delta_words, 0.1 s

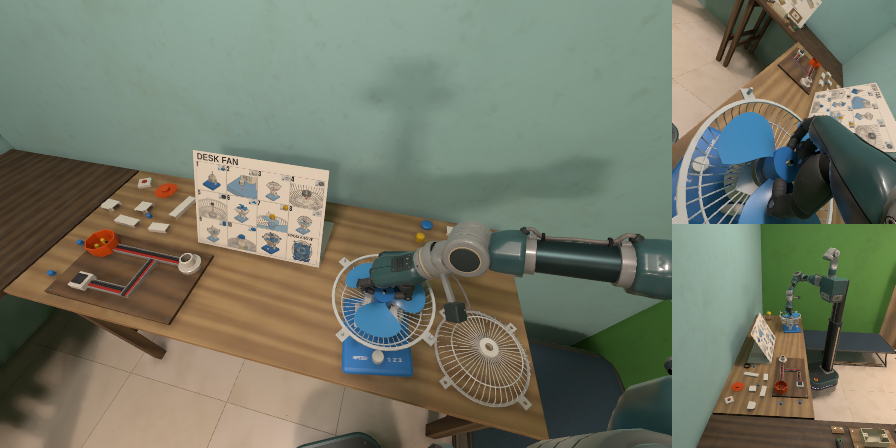R 101 547 271, -3 100 5, -98 -3 18, 24, tips 16 20 107, 16 74 108, 6 45 63, -10 43 56, -22 42 51. Base. Camera 726, 0 75 66, 100 0 0

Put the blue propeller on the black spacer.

R down 7 near 1 tipaway 0 close 15t501507498i501492497m500500500r500500500l501499501 B500500500
